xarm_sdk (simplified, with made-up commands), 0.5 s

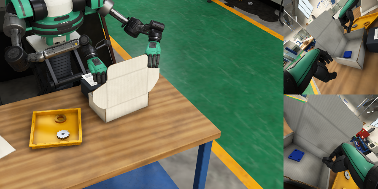R 599 -44 991, 21 -1 -98, 98 -6 21, 0, tips 16 37 124, 16 56 125, 6 45 63, -10 43 56, -22 42 51. L 589 214 993, 18 -18 -97, -68 69 -26, 39, tips 15 -20 125, 21 -74 125, 4 -74 125, -13 -75 121, -28 -77 109. Base. Camera 1874 -770 1973, -66 49 -57, 58 81 2
right.set_servo_cartesian([598.8, -44.3, 991.2, 167.9, -0.2, 86.3])
right.set_gripper_position(0)
right.move_thumb(15.9, 37.0, 123.9)
right.move_index(16.4, 56.4, 125.2)
right.move_middle(6.5, 45.4, 62.6)
right.move_ring(-10.0, 42.6, 56.0)
right.move_little(-21.8, 41.9, 50.9)
left.set_servo_cartesian([589.2, 213.8, 992.9, -165.1, -0.2, -135.2])
left.set_gripper_position(348)
left.move_thumb(14.6, -19.8, 124.5)
left.move_index(20.8, -73.9, 125.2)
left.move_middle(3.7, -74.3, 125.2)
left.move_ring(-13.0, -74.7, 121.1)
left.move_little(-27.6, -76.6, 108.8)
base.move(0.0, 0.0, 0.0)

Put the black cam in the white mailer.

right.set_servo_cartesian([635.1, -16.2, 912.9, 150.8, -0.2, 92.5])
right.move_thumb(18.5, 53.4, 117.8)
right.move_index(19.5, 39.3, 118.3)
right.move_middle(6.4, 44.5, 63.0)
right.move_ring(-10.5, 42.1, 56.6)
right.move_little(-21.1, 41.1, 51.5)
left.set_servo_cartesian([589.2, 213.7, 993.3, -165.1, -0.2, -135.2])
left.set_gripper_position(349)
left.move_thumb(14.7, -20.5, 124.5)
left.move_index(20.7, -73.5, 125.2)
left.move_middle(3.7, -74.4, 125.2)
left.move_little(-27.1, -76.0, 109.2)
base.move(-0.1, 0.0, 0.0)
